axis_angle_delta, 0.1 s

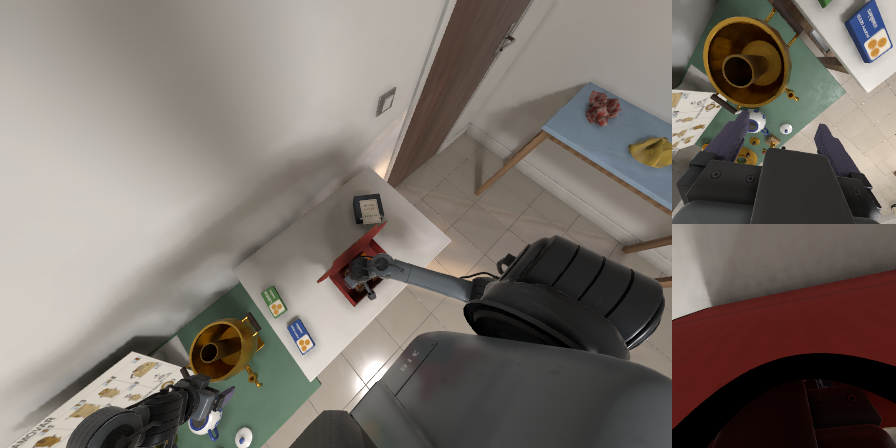R 247 -191 20, 0 0 -100, -3 -100 0, 66. L 300 340 211, 0 0 -100, -86 -50 0, 94. Base. Head -43 68. Camera 202 -39 964, 27 -26 -93, -68 -73 0

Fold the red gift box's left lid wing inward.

right position: 0.0 0.0 4.2; rotation: 0.52 -0.48 0.71 0.7; gripper: 3.4
left position: 0.9 -4.4 -0.4; rotation: -0.89 -0.19 -0.40 8.6; gripper: 5.4
base: 0.0 0.0 0.0
